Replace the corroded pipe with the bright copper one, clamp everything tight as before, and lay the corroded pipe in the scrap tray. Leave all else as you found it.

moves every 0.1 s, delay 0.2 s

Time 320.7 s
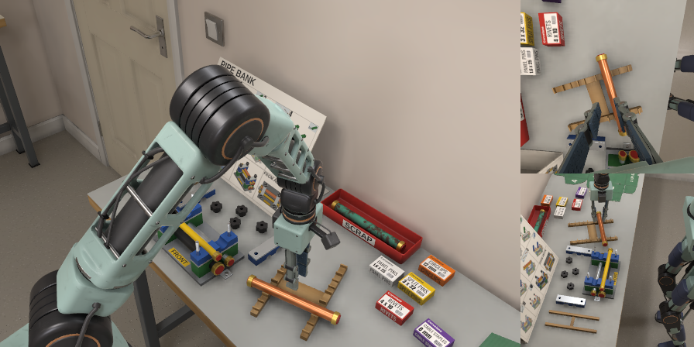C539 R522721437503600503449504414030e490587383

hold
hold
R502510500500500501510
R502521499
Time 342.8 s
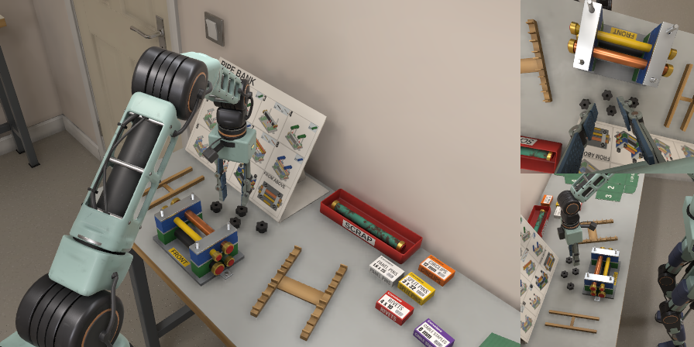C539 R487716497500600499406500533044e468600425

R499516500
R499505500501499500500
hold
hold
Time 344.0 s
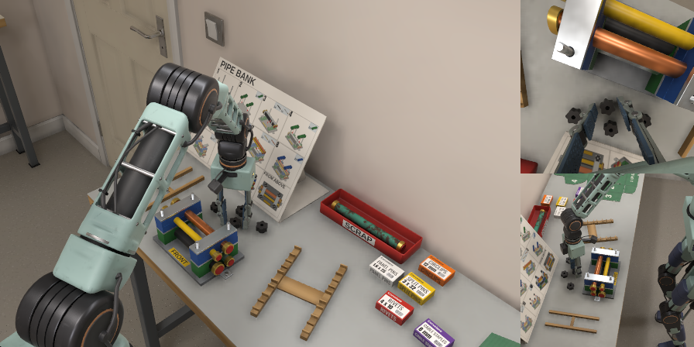C539 R487737496500600500402500522044e472610431

R500500500500500500460
R500500500500500500460
R500500500500500500460
R500500500500500500463
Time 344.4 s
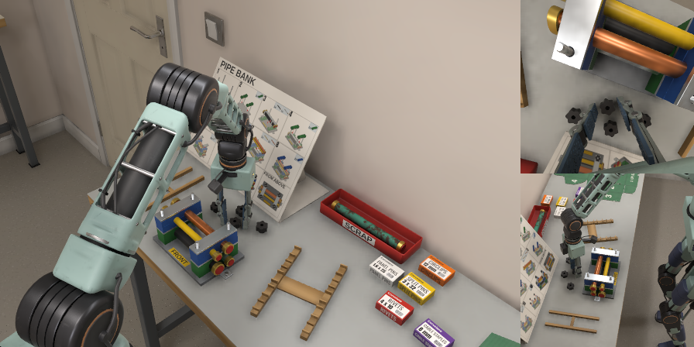C539 R487737496500600500402500522041e472610431

hold
hold
R500497500500498500500
R500484500500488500500
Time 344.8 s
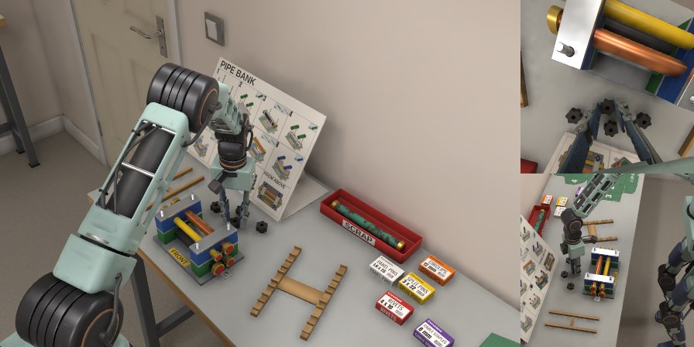C539 R487737496500600500402500522030e472610431

R500470500500476500500
R500462500500463500500
R500459500500454500500
R500458500500450500500
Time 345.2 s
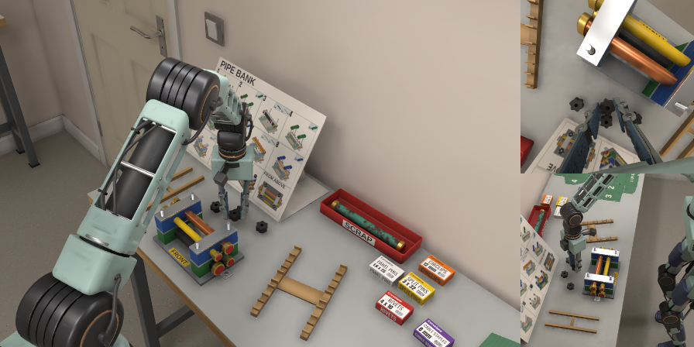C539 R487728496500600500400500495029e472606428

R500459499500448500500
R498465494499448500500
R494474487499449501500e511489479
R489484477500448501500e511486474
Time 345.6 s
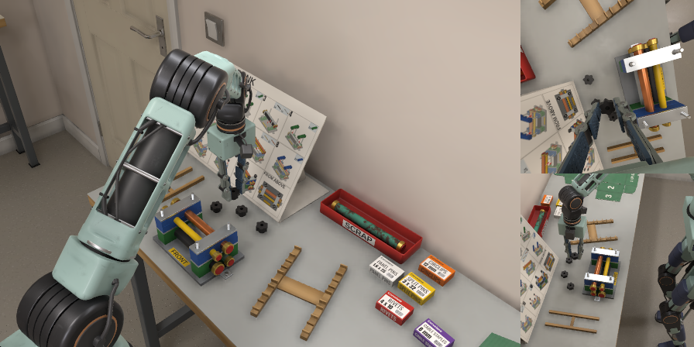C539 R486710496501600501431501427029e476599420

R485493468500448500500e508484472
R482497464500448500500
R481499462499448500500
R482500462499449501500
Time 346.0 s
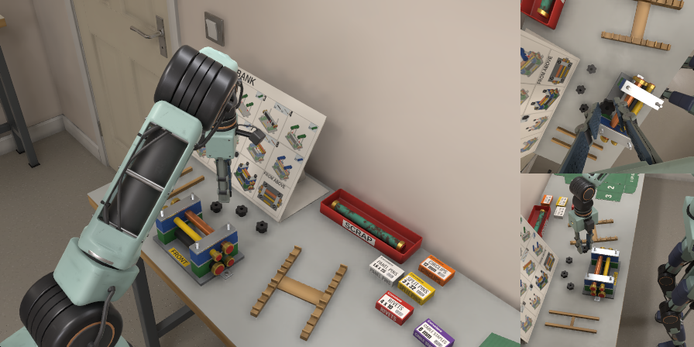C539 R481703485501600501503501400029e480593409

R482501462500448501500
R482501462500448501500
R483502464499449500500
R487509473499451500500
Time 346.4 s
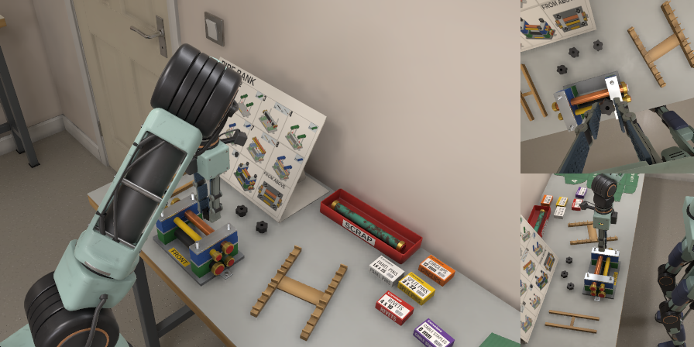C539 R474704470500600501566500425029e482586396

R491515482499455501500
R496511491499474501500
R499504497
R499500500500499500500
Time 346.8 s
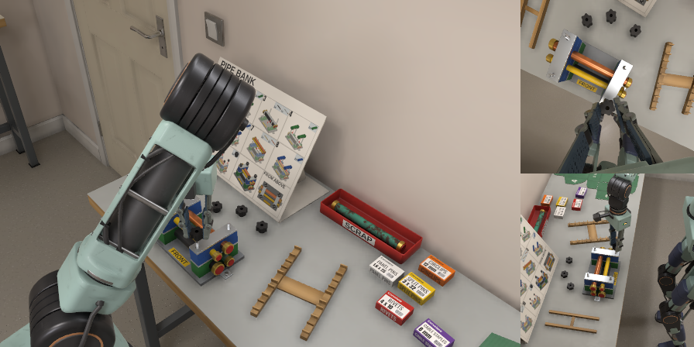C539 R468707458500600500599500489029e486586389

R500500500
R500501500
R500504500
R500508501
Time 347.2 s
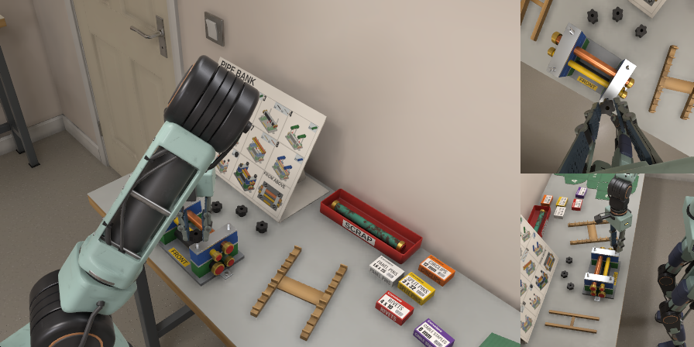C539 R467708457500600500600500497029e487587389

R500511501
R500512500
R500508500
hold
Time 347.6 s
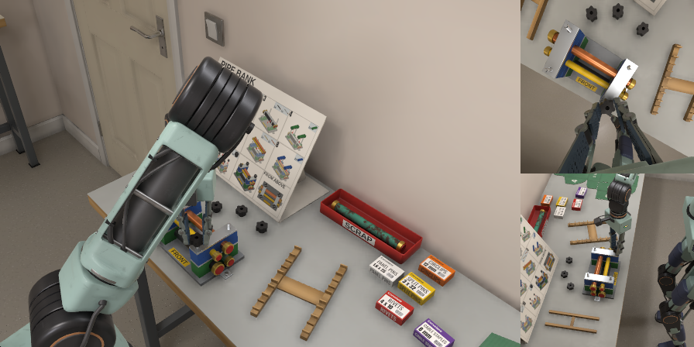C539 R468712457500600500600500496029e488588391

hold
R500502500500524500500
R500501500500549500500
R500501500500557500500
